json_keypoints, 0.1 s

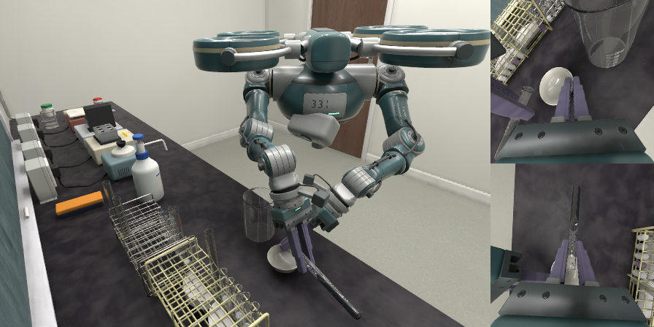R 516 -70 61, 28 27 -92, 71 -70 1, 16. L 432 -110 31, 21 -71 -68, -96 0 -29, 4. Camera 958 -132 530, -88 -12 -46, -11 99 -4
{"right": {"points": [483.1, -102.2, 171.4, 503.7, -57.2, 60.6, 529.1, -82.2, 60.9]}, "left": {"points": [407.2, -25.6, 112.1, 420.5, -110.5, 27.5, 443.7, -110.4, 34.5]}}

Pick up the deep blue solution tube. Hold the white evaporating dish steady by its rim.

{"right": {"points": [483.0, -102.2, 171.4, 504.9, -58.4, 60.7, 527.8, -81.0, 60.9]}, "left": {"points": [407.1, -25.7, 111.9, 422.3, -110.5, 27.8, 441.5, -110.4, 33.5]}}
